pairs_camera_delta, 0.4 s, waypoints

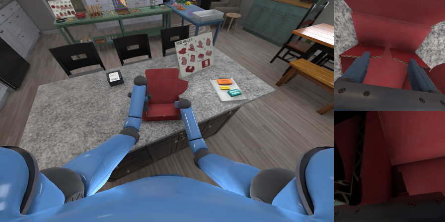R 99 -56 909, -5 -8 100, -100 5 -5, 15. L -154 -45 838, 0 57 82, -6 -82 57, 77. Base. Head 0 55. Camera 1759, 0 -58 -82

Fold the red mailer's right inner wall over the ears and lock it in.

R: position x=+4 y=-5 z=+10 rotation rx=+0.4 ry=+0.8 rz=+0.1 grip=-7 | L: position x=+1 y=+7 z=+14 rotation rx=-0.7 ry=+0.0 rz=+0.1 grip=+2 | base forward=+0 left=+0 turn_left=+0.1
